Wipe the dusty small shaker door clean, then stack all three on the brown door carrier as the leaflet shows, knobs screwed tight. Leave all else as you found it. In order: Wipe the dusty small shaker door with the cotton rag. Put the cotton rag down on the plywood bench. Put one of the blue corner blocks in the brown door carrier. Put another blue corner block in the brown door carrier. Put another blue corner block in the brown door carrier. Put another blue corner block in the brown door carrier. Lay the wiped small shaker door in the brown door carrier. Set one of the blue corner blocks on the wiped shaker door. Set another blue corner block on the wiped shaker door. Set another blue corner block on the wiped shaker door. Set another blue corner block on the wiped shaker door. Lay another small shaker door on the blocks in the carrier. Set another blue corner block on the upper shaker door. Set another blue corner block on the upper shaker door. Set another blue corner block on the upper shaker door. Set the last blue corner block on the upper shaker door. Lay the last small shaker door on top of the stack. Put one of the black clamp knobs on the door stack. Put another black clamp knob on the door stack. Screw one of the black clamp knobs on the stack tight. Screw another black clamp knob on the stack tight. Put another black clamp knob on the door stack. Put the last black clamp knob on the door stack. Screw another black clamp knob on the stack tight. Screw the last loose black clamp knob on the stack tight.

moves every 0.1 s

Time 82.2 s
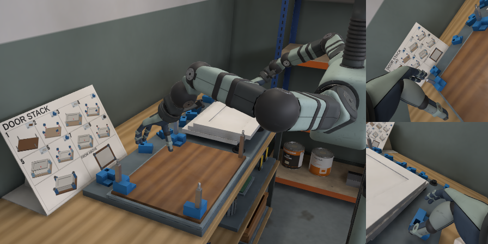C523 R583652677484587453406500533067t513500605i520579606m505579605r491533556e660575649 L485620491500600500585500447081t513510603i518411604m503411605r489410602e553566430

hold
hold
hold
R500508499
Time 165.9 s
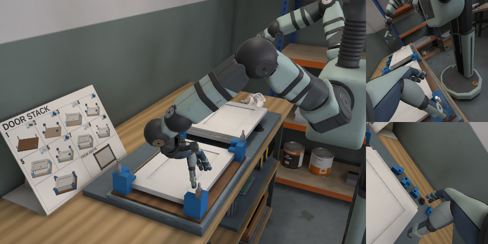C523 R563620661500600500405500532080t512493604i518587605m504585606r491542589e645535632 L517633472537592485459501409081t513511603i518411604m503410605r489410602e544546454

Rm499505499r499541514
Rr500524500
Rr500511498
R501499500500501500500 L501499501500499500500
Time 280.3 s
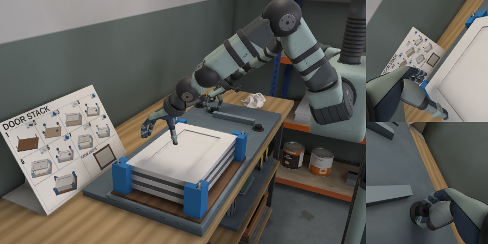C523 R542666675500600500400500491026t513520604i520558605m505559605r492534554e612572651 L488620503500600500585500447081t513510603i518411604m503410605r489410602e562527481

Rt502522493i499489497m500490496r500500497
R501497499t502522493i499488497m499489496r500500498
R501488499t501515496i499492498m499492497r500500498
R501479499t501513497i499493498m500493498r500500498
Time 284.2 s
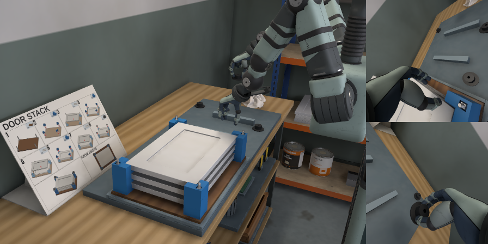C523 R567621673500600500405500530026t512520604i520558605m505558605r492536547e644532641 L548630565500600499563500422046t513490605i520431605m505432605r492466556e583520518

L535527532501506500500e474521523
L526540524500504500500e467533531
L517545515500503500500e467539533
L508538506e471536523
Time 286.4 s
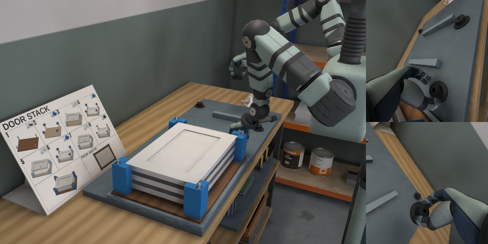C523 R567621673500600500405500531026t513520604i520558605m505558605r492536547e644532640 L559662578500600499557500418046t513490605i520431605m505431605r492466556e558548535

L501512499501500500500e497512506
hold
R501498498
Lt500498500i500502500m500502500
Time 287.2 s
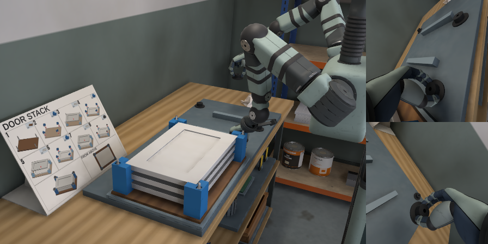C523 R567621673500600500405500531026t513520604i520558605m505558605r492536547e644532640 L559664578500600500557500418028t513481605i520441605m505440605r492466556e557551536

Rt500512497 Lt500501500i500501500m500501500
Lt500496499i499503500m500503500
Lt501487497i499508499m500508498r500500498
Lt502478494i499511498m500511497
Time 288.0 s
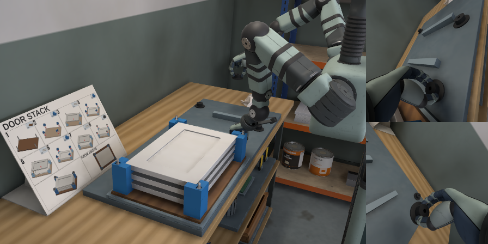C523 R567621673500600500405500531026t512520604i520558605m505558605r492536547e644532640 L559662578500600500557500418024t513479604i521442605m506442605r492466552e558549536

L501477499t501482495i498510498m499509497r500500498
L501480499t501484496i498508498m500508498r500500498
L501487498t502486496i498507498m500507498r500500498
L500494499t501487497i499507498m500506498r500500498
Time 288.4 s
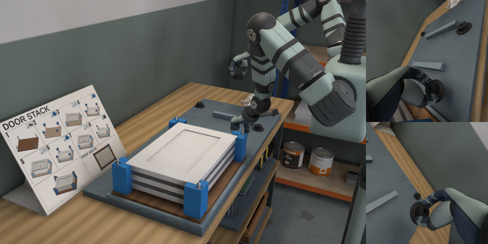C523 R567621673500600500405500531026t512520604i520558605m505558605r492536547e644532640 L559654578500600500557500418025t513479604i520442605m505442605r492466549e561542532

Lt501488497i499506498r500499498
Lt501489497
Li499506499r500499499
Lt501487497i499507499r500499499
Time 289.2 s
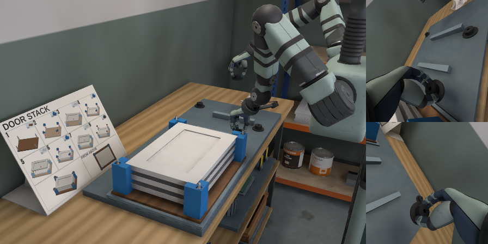C523 R566622672500600499402500520025t512520604i520558605m505558605r492536547e644534642 L558647577500600500560500420024t512479604i520442605m505442605r492464547e563536527

R498502494501474500500 L475458485500478500500
R497502493500472500500 L468465482500473500500
R497503493500471500500 L465472481500470500500t502485496i499508498m500507498
R497504494500471500500 L464476481499469500500t501486496i499507498
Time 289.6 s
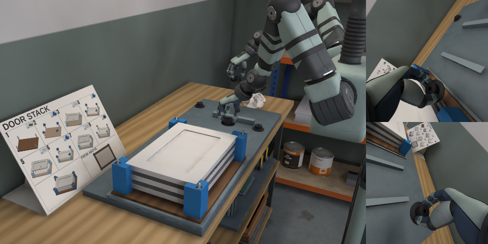C523 R565623670500600500404500474026t512520604i520558605m505558605r492536547e642538645 L544630569501600500588500453024t513479604i520442605m505442605r492464547e571526519

R497504494500471500500t501511498 L465478481499470501500t501487497m500506498
R497503493500472500500 L466478480500470501500t501488497
R497502493500472500500t501513497i499493498m500493498 L467479480500471501500
R498502493500472500500t501512497i499494498m500494498 L467485480500471500500
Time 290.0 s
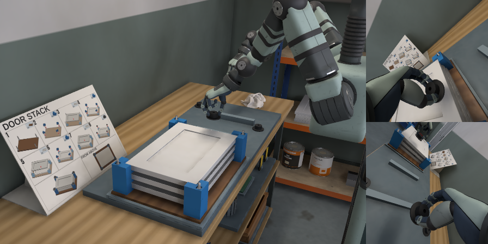C523 R564625668500600500420499440026t512520604i520557605m505558605r492536547e635544648 L531622562500600500600500490025t512480604i520442605m505442605r492464547e575523517

R498503493500473500500 L468494481499472500500t501487497
R498503494500478499500t501511498 L478509487499481500500
R498502496500484499500t502512497 L489520493500490501500t501486496
R499500497500492500500t502513497 L496515497
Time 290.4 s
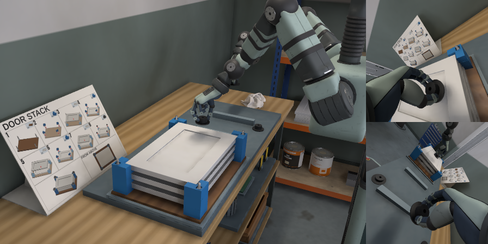C523 R563626666500600499445500416026t513520604i519557605m505558605r492536547e628550650 L521626556500600500598500521025t512480604i520442605m505442605r492464547e571527521

R501498497 L500505498
Rt501513497m500494498 L502500498500500500500m500507498
Lt502484496i499508498
Lm500508498
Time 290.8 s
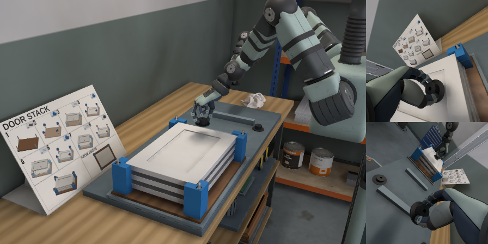C523 R563626666500600499446499416026t513520604i519557605m505558605r492536547e628550650 L521626556500600500598500521025t513480604i520442605m505442605r492464547e570528522

hold
L500499499
hold
L500499499t501485496m500507497
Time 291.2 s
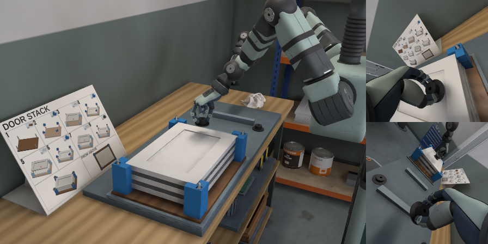C523 R563626666500600499445499416026t513520604i519557605m505558605r492536547e628550650 L521626556500600500598500521024t513480604i520443605m505442605r492464547e570528522

hold
hold
hold
B500501503
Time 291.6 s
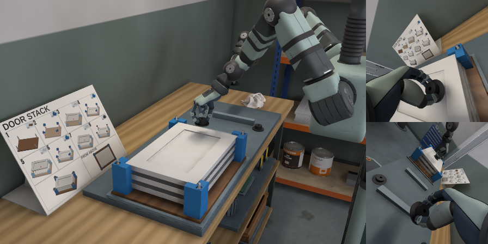C523 R563626666500600499445499416026t513520604i519557605m505558605r492536547e628550650 L520626556500600500598500521024t513480604i520443605m505443605r492464547e570528522

B501504513
L501499498 B502508528
B503513543
B503517554
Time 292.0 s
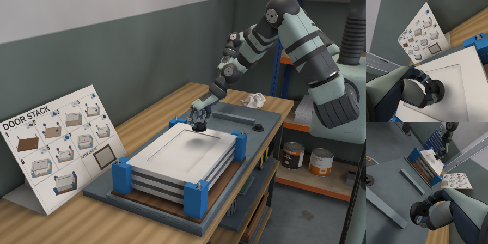C523 R551626657500600499452499412026t513520604i519557605m505558605r492536547e617550646 L518626545500600500596500528024t513480604i520443605m505443605r492464547e569528514

B504519563
B504521570
B504522573
B504522573
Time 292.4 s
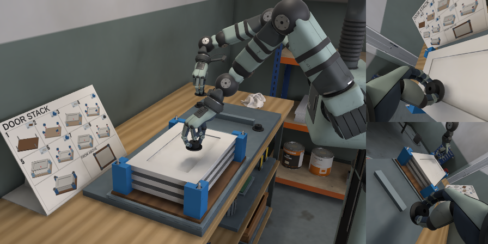C523 R523626628500600499471499404026t513520604i519557605m505558605r492536547e590550630 L513626510500600500588500547024t513480604i520443605m505443605r492464547e570528491

B504521568
B504519563
B503516554
B503512541
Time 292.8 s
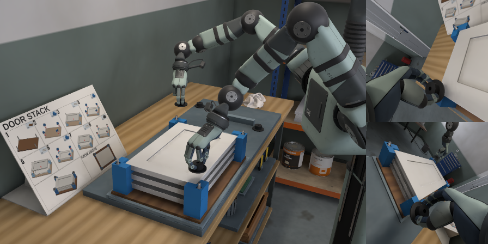C523 R501626593501600500491500400026t513520604i519557605m505558605r492536547e568550611 L515626476500600500577500564024t513480604i520443605m505443605r492464547e575528471

B502508527
B501504513
hold
hold
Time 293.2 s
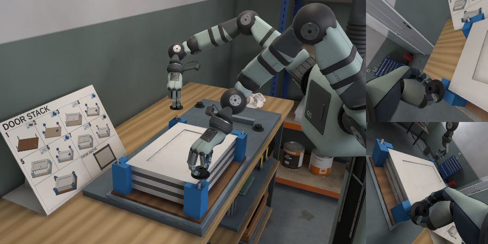C523 R498626587500600499494499400026t513520604i519557605m505558605r492536547e562550605 L517626471500600500574500567024t513480604i520443605m505443605r492464547e577528466

hold
hold
hold
R504507495 L501506498
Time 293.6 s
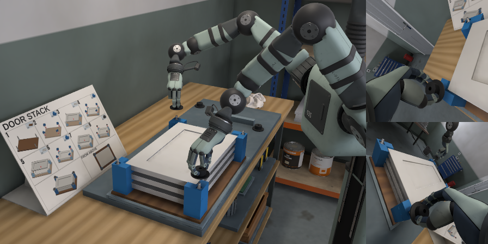C523 R498626587500600499494499400026t513520604i519557605m505558605r492536547e563550605 L516626471500600500574500567024t513480604i520443605m505443605r492464547e576528466

R506515493501500501500t500513497i500494499 L500511498
R505512494 L500508498
L500503498
R502499499 L502500499
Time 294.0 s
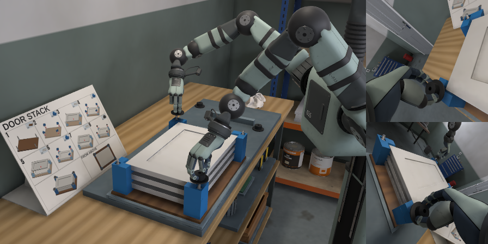C523 R500631585500600500494500400025t512520604i520557605m505558605r492536547e562550604 L516630470500600500574500567024t513480604i520443605m505443605r492464547e574530466

R502499499
hold
hold
Rt501512498i499495499
hold
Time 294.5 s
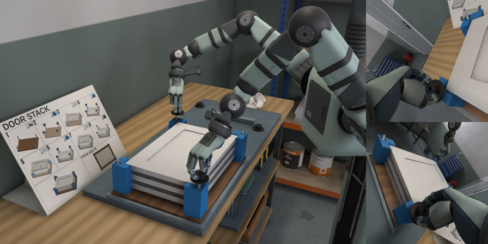C523 R500631585500600500494500400025t512520604i520557605m505558605r492536547e562550604 L516629470500600500574500567024t513480604i520443605m505443605r492464547e574530466

hold
Rt501511497
Rt501510497i499496499m500495498
Rt501509498 L502500499
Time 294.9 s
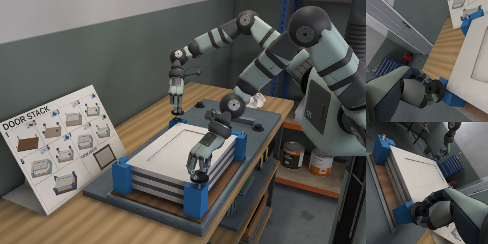C523 R500631585500600500494500400026t512520604i520557605m505558605r492536547e562550604 L516629470500600500574500567024t513480604i520443605m505443605r492464547e574530466

Rt501510498
Rt502512497i500495499m500494498
Rt502514497i500494499
hold
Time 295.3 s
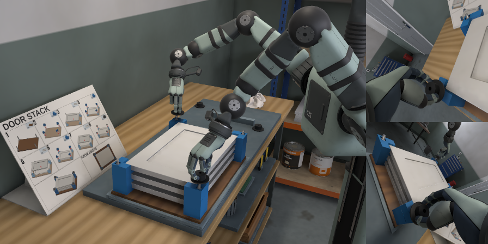C523 R500631585500600500494500400026t513520604i520557605m506558605r492536547e562550604 L516630470500600500574500567024t513480604i520443605m505443605r492464547e574530466

R501500499 L501500497
R501502499t501513497 L501502495
R500504498t501512497 L501505493
R499505497 L501505493
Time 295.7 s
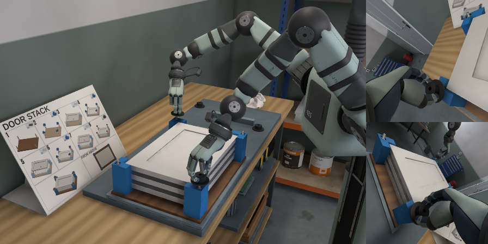C523 R499632585500600500494500400025t513520604i520557605m506558605r492536547e561550604 L516631469500600500575500567024t513480604i520443605m505443605r492464547e574530465

R499504497t501511498i499495499 L501505495500499500500
R501504499 L501505498
R502503500 L501505499
hold
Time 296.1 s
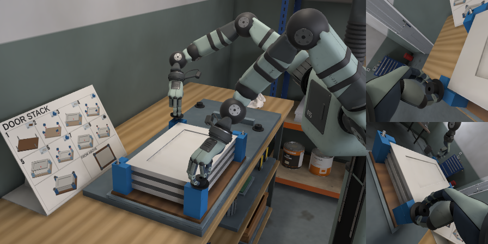C523 R499634585499600500494500400026t513520604i520558606m506558605r492536547e560552604 L517632468500600500574500567024t512480604i520443605m505443605r492464547e573531465

Lt501484496i498509498m501507498
Rt501511498m499495499 Lt501483496
hold
Rt501510498i499496499 Lt501483496
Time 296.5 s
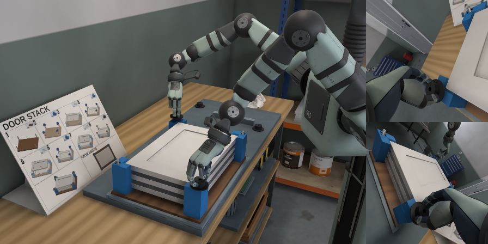C523 R499635585500600500494500400026t513520605i520557606m505558605r492536547e560552604 L516633468500600500574500567025t512480604i520443605m506443605r492464547e572532465

Lt501484496i499508498
R503497498t501509498m500496499 Lt501485496i499507498m500506498
Lt501487497
Lt501488497i498506498m500505498
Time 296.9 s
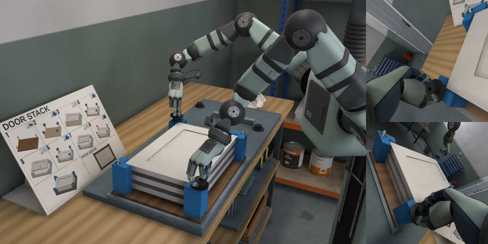C523 R499634585500600500494500400026t513520605i520558606m505558605r492536547e561551604 L516633468500600500574500567025t512480604i520443605m506442605r492464547e572531465

L502499499
hold
Lt501487497
R502501499t501508498 L502502499
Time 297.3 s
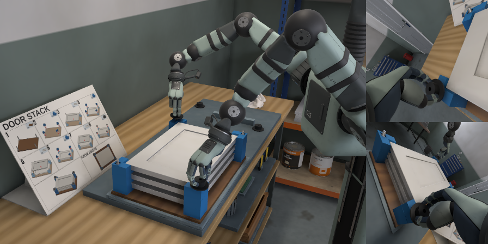C523 R499634585500600500494500400026t513519605i520558606m505558605r492536547e561551604 L516633468500600500574500567025t513480604i519442605m506442605r492464547e572531465

R502503499500503500500i500497499 L502504499500503500500
R501503499500522500500 L501503499501518500500
R501500499500542500500r500500501 L502501498501534500500
R503497498500552500500t502511498i499495499m500495498 L503501498501542500500t500486497i499508499m500506499
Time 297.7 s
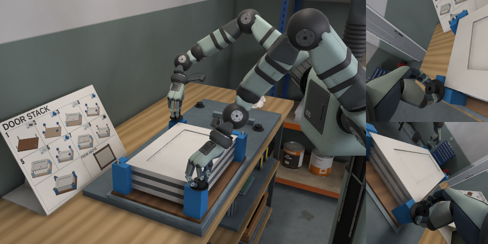C523 R499635585500600500463500407026t512520604i520557605m505559605r492536547e565547605 L516634468500600500589500546025t514480604i519442605m506442605r492464547e573530459

R502497499500553500500t502513497i499494498m500493497 L503501498500543500500t500485496
R501498500500553501500t503513497m500491497r500500499 L502501499500544500500i499510498m500507498
R501498500500554501500 L502501499501544500500t498488497i499509498
R501498500500554501500i499494499m500490497e500484481 L502501499501544500500t498490498i499508498m500506498
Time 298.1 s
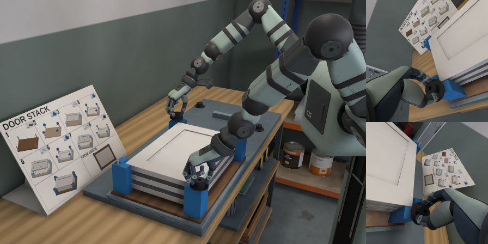C523 R499635584501600500408501460024t513522604i520558605m505560606r492536547e572538604 L516634468500600500599500484025t514479604i520441606m506442605r492464547e577531437

R501498500500554501500t501511497m500489496 L502501499501544500500t498491498i499507498
R502498500500554501500 L503501500500544500500t498491498m500505499
R502498500500553500500 L503501499501544500500t499491498
R502498500500553500500t500509498i499492498m499491497 L502500499501544500500
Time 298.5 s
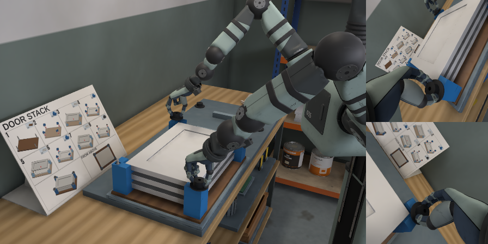C523 R499635584501600499404501528025t514522604i520558605m506561606r492536547e566533587 L516634468500600499575500434025t512480604i520442605m506442605r492464547e577537425

R503498500500554501500t500508498 L502500499500544500500
R504498500500555501500i499493498m499490496 L502500499500544500500
R504498500500555500500 L502500499501544500500
R504498499500555499500 L503500499501544500500
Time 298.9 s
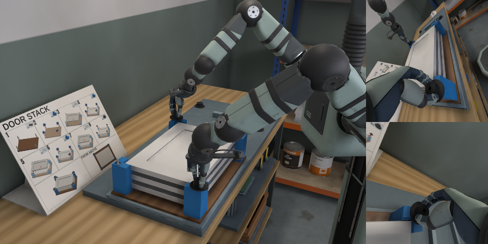C523 R499635585500600499453501588025t515522604i521558605m505560606r492536547e556538569 L516634468500600500520500402025t513480604i520442605m506442605r492464547e571543426

R505498498500554500500t498509498 L503500499500544500500
R506498499500555500500t498511497i498492498m500490497 L502500500500544500500
R506498498499553499500e476546471 L502500500500543500500
R505499497499550500500t498513497m500493498e479551469 L503500499501541500500
